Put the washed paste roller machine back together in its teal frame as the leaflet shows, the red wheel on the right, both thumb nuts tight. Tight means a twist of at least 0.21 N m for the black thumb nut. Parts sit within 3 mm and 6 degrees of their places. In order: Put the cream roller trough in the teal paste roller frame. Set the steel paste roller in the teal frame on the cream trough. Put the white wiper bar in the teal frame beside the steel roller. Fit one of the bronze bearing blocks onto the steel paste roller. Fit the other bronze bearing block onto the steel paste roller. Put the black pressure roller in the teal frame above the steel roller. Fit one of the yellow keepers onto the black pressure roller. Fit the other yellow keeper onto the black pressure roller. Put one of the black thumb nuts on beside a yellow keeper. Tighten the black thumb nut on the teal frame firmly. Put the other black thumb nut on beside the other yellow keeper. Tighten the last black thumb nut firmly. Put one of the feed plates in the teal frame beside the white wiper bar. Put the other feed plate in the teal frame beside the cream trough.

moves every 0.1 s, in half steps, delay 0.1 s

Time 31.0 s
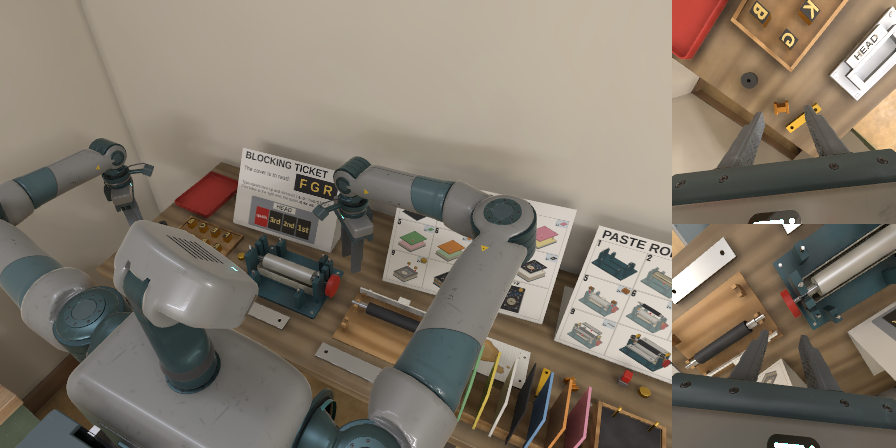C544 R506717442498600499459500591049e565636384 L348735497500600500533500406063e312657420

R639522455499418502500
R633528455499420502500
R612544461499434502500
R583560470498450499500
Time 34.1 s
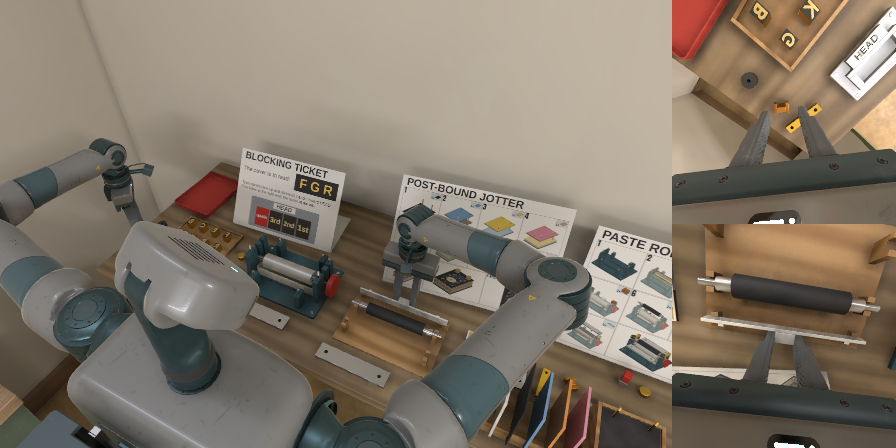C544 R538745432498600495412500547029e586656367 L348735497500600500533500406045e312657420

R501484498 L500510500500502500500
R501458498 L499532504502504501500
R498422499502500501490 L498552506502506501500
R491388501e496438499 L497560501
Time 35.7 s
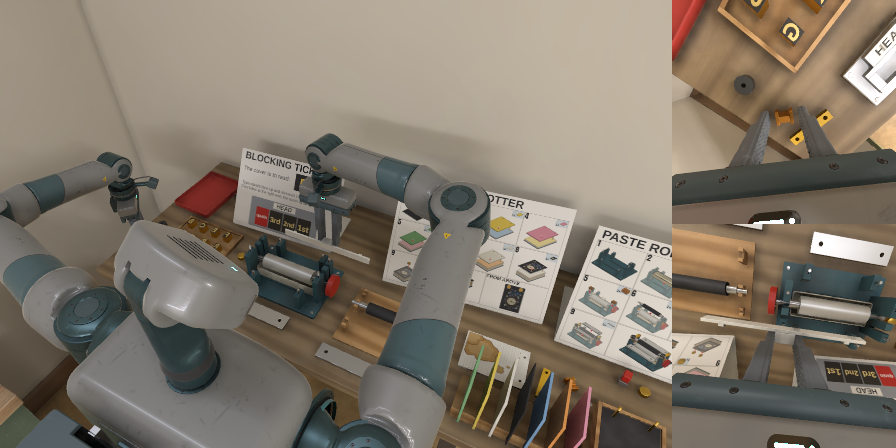C544 R487710456500600498412501547029e549636394 L347746498500600500531500405045e313659422

R390518548
R419544535
R451562520
R478566510504500501500
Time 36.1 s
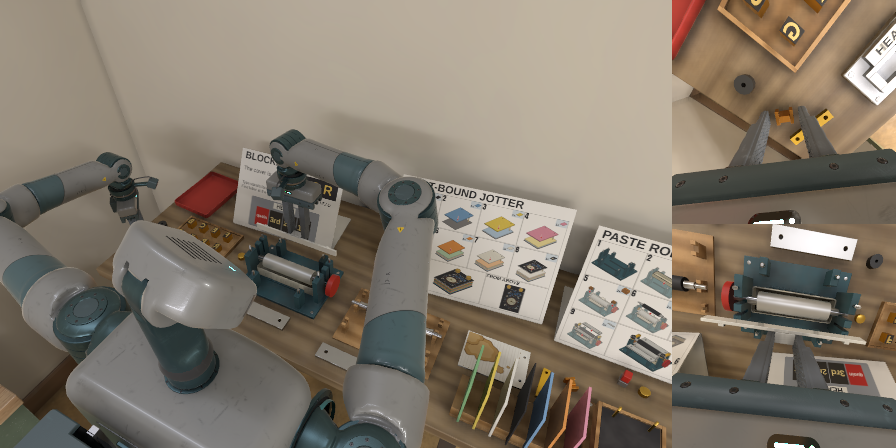C544 R468714464500600499412501547029e528638402 L347746498500600500531500405045e313659422

R492550504
R498528499
hold
hold
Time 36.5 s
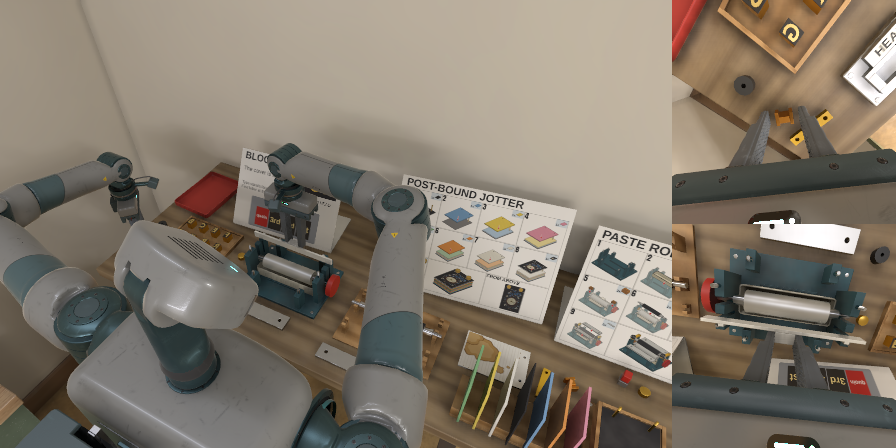C544 R467722465500600500412500547029e525644403 L348746498500600500531500405045e313659422

R501498496
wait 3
R501498496
R503498497
hold
hold
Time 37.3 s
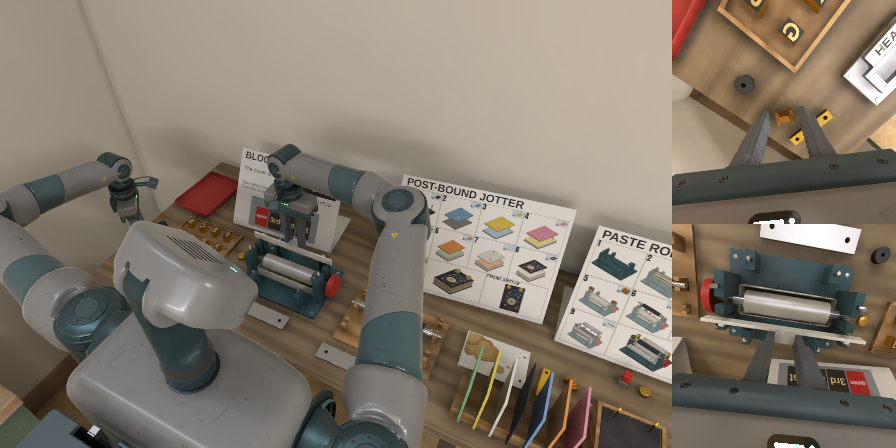C544 R467722465500600500412500547029e525645403 L347746498500600500531500405045e313659422

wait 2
R499500496
R499504496
R499508496501500498500
R501510496
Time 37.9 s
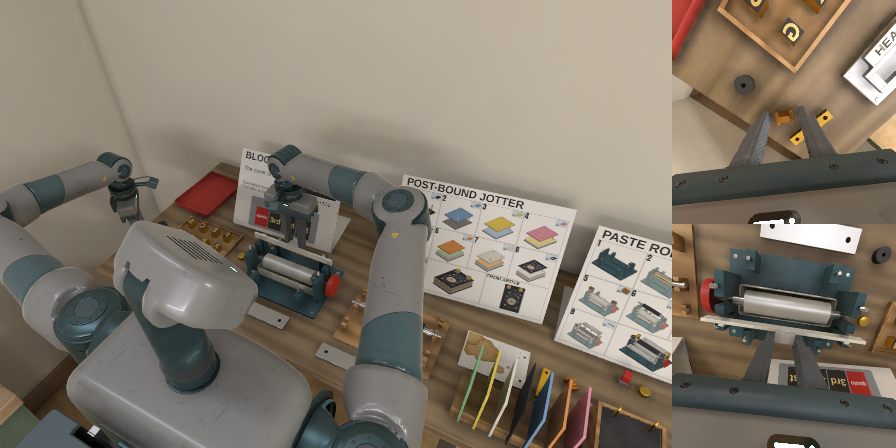C544 R467723465500600500412500547029e526645403 L347746498500600500531500405045e313659422

R501510496
R501512496
R499512496
R499512496
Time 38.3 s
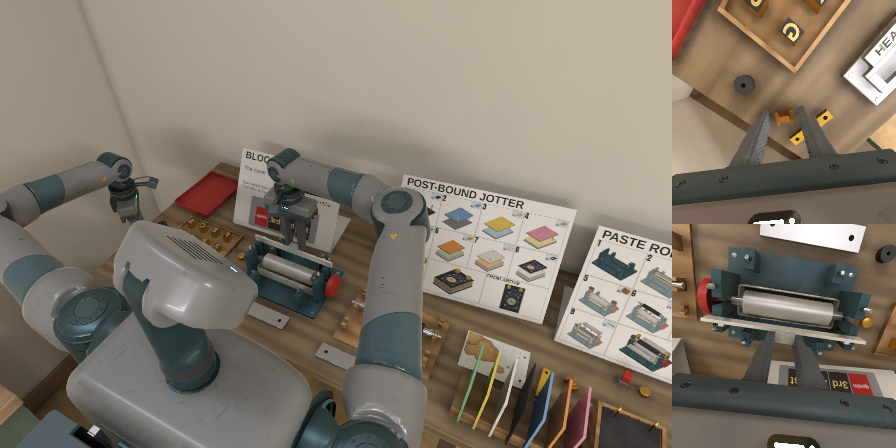C544 R467725465501600500412501547029e525646403 L347746498500600500531500405045e313659422

R501512498
R501512498
R501512496
R501512496
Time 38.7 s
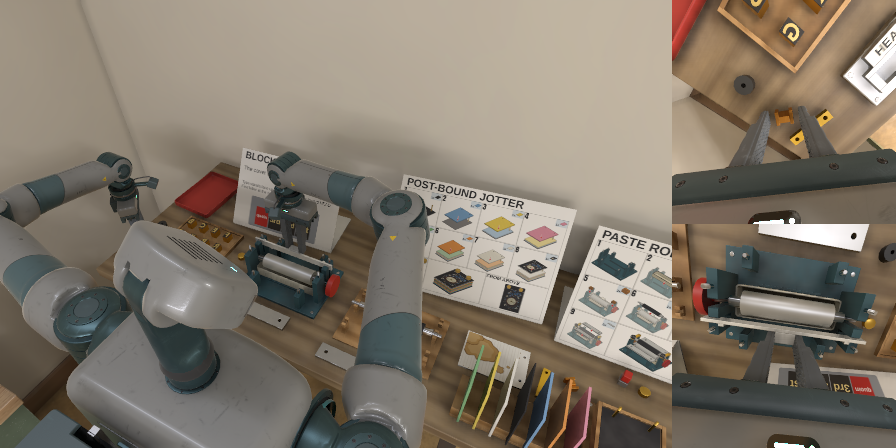C544 R467728465501600500412500547029e525647404 L347746498500600500531500405045e313659422

R501512496
R501512496
R501512498
R501512498
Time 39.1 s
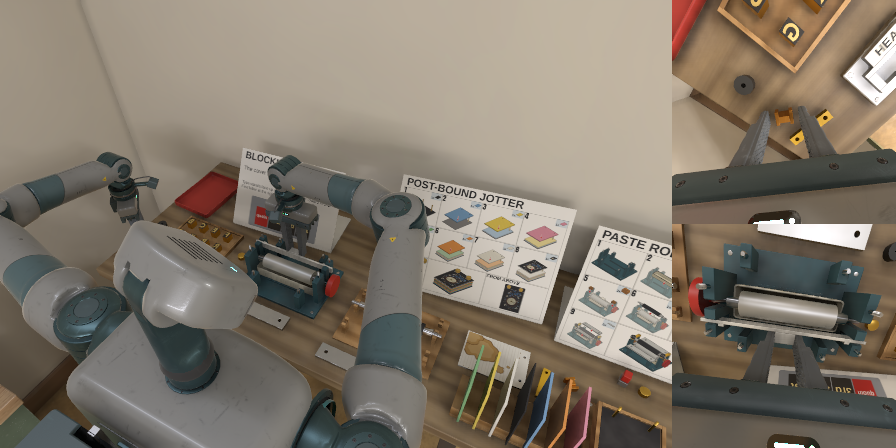C544 R467730465501600500412501547029e525649404 L347746498500600500531500405045e313659422

R501512498
R501512496
R501512496
R501512496
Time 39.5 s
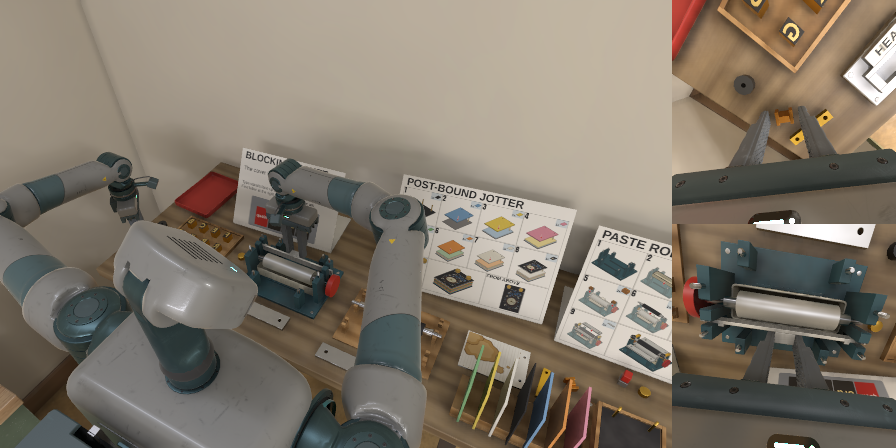C544 R467733465501600500412501547029e525650404 L347746498500600500531500405045e313659422

R501512498
R501512498
R499512496
R501512496
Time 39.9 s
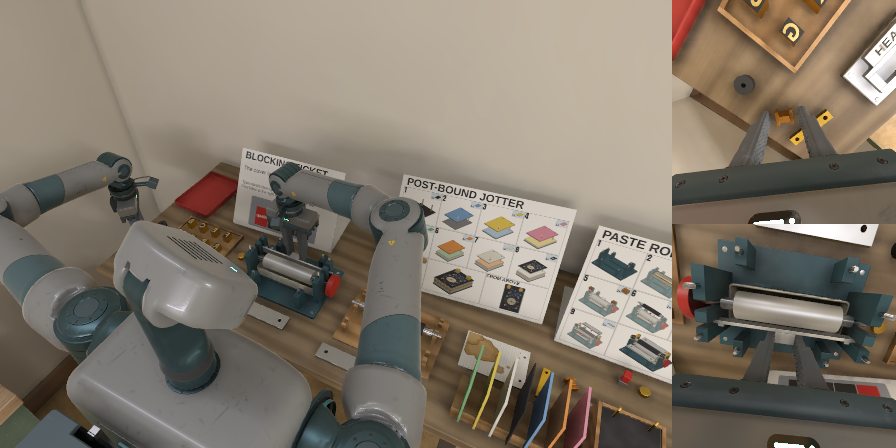C544 R467735465501600500412500547029e525652404 L347746498500600500531500405045e313659422

R501508496
hold
hold
R501502498500500500511 L501498498500500500474
hold
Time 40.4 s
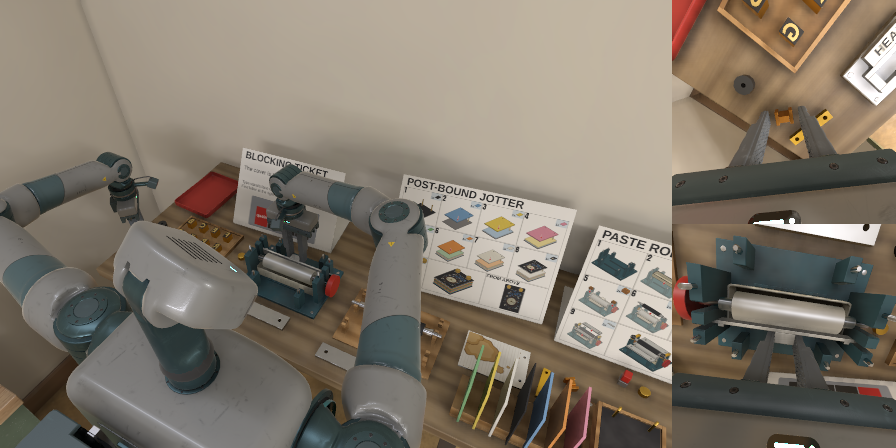C544 R467736465501600500412500547029e525653404 L347746498500600500531500405045e313659422

hold
R501496496
R501494496 L501494496
R501474496 L501474496
